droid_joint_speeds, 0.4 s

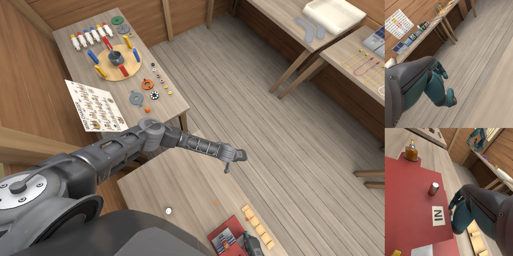R joints 7 66 -112 83 86 47 -24, 38 -392 49, -2 7 -100, 88 48 2, 7, tips 18 31 107, 18 61 109, 6 45 64, -10 42 58. L joints 46 3 -97 68 31 -33 30, 411 -165 157, 0 0 -100, -51 86 0, 18, tips 17 -24 107, 17 -70 108, 6 -43 74, -10 -40 66. Torso joints 740. Base. Camera 208 24 997, 30 15 -94, 44 -90 0

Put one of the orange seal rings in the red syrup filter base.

[-0.02, -0.07, 0.01, -0.10, -0.01, 0.01, 0.04, 1.00, 0.000, 0.000, 0.000, 0.000, 0.000, 0.000, 0.000, 0.000, 0.000, 0.000, 0.000, 0.000, 0.00, 0.00, 0.00, 0.00, 0.00, 0.00, 0.00, 0.81, 0.000, 0.000, 0.000, 0.000, 0.000, 0.000, 0.000, 0.000, 0.000, 0.000, 0.000, 0.000, 0.000, 0.000, 0.000, 0.000]
